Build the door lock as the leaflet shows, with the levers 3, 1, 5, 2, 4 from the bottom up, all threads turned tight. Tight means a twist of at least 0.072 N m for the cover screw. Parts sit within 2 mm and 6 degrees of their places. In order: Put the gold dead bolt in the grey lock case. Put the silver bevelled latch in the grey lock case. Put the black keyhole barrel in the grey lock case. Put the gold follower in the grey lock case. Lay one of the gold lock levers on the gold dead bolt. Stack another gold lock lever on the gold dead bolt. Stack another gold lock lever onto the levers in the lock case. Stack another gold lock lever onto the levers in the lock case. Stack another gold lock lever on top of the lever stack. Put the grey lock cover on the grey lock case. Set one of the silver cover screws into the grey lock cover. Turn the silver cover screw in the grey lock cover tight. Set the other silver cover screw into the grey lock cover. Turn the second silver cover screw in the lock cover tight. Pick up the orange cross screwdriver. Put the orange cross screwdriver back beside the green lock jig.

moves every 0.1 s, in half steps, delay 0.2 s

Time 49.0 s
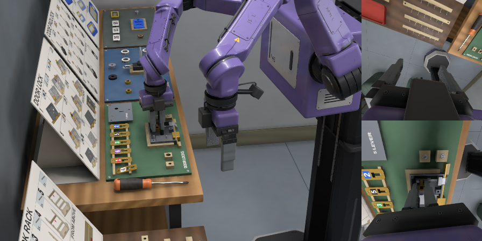C531 R480746648501600500596500529016e499664726 L522691529500600500472500596094e567607593

R501502507
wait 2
R501502504
R501504502503498500500
R500504500
R500502497501496502500
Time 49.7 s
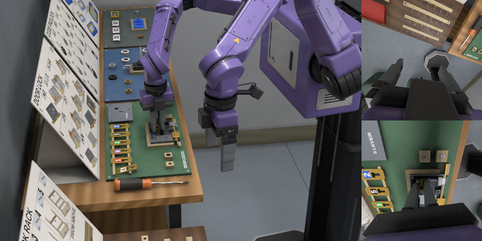C531 R480746648500600499596500529016e499664726 L521691529500600500472500596094e567607593

hold
R500502497500498500500
hold
hold
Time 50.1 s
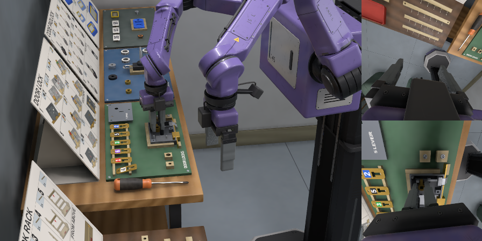C531 R480746648499600500595500530016e499664725 L521691529500600500472500596094e567606593

R499502498
R502502499
hold
R502502496
R503502495
hold
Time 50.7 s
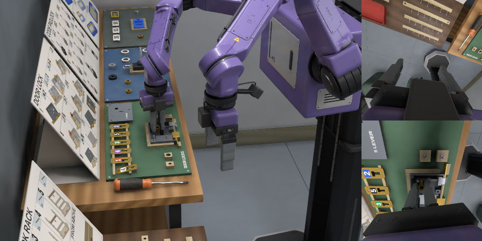C531 R480746648500600500595500531016e499664725 L521691529500600500472500596094e567607593

R502502493
hold
R501502494
R500502497500500500500
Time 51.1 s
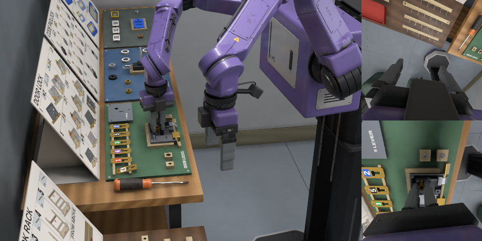C531 R480746648500600501595500531016e499663725 L521690529500600500472500596094e567606593

hold
R499500498
R499500498500500500500
R500498500
R500496500
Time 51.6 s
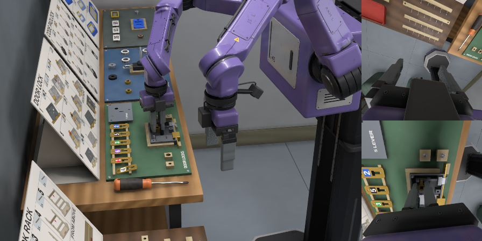C531 R480746648500600501595500531016e499663724 L521691529500600500472500596094e567607593

R501494502
hold
hold
R500502500
R500504500
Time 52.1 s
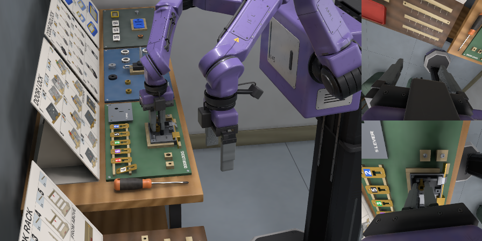C531 R480745648500600501595500531016e499663725 L521691529500600500472500596094e568607593

hold
R500504500
hold
R500504500
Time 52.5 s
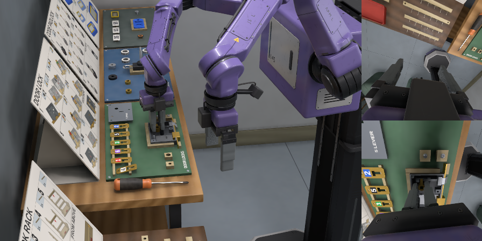C531 R480745648500600501595500531016e499663724 L521691529500600500472500596094e567606593

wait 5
R497504500
R496502498
R494502499
hold
R493502501
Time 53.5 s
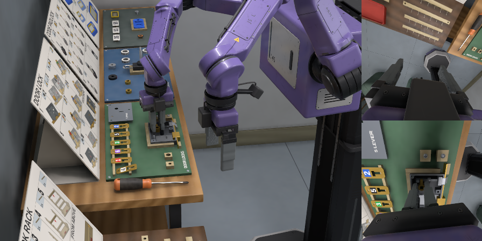C531 R480746648500600501595500531016e499663724 L522691529500600500472500596094e567606593

R491502502
R490502503
R491502505501500502500
R494502505
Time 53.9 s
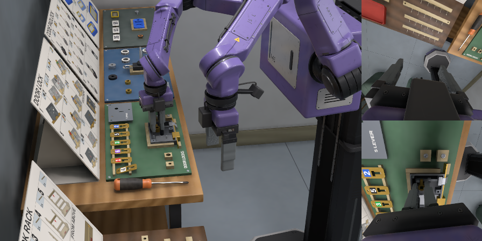C531 R480746648500600501595499531016e499663724 L522691529500600500472500596094e567607593

R495502504501500502500
R497504502500500500500
hold
R500502503
